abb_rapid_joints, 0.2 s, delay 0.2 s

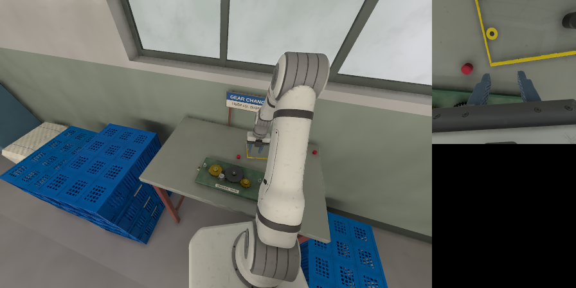R joints 16 37 111 0 33 -2, 538 -137 77, -1 1 -100, -25 -97 0, 44. Torso joints 573. Base. Camera 2 141 753, 67 -8 -74, -11 -99 0
MoveAbsJ [16.0,36.5,111.0,0.3,32.9,-2.1], vmax, fine, tool0;
g_MoveTo 43.9;
Set_torso [572.9];
Set_base [0.0,0.0,0.0];

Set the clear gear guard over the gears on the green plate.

MoveAbsJ [24.6,42.4,98.8,-0.4,38.8,-13.2], vmax, fine, tool0;
Set_base [-0.1,-0.1,0.0];
